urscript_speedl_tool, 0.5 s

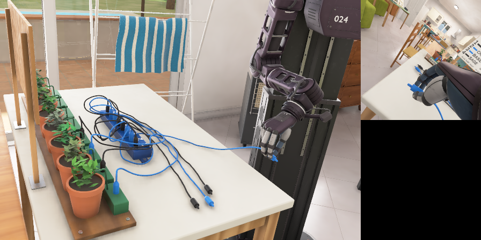R 287 436 819, -13 98 -16, -82 -20 -54, 9, tips 12 29 104, 20 50 105, 5 51 105, -8 36 47, -18 35 43. Base. Camera 536, 4 40 92, 100 -9 0

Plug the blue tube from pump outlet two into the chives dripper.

speedl(in_tool([0.002, 0.021, -0.061, -0.41, -0.12, -0.59]), a=5)
rq_move(255)
set_thumb([-0.001, -0.005, 0.001])
set_index([0.001, 0.002, 0.001])
set_middle([0.000, 0.002, 0.001])
set_ring([0.000, 0.000, 0.000])
set_little([0.000, 0.000, 0.000])
set_base([0.000, 0.000, 0.000])
